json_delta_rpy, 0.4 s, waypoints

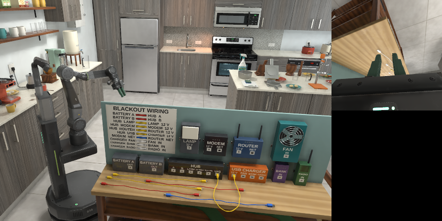R 446 -105 255, 25 -44 -86, 86 50 0, 25. Base. Camera -427 -1930 983, 54 74 -40, 81 -58 2

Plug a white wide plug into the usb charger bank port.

{"arm": {"position": {"x": 0.0, "y": 0.1, "z": 0.0}, "rotation": {"roll": 0.0, "pitch": -0.2, "yaw": 0.4}}, "base": {"forward": 16.6, "left": 42.4, "turn_left": -6.0}}
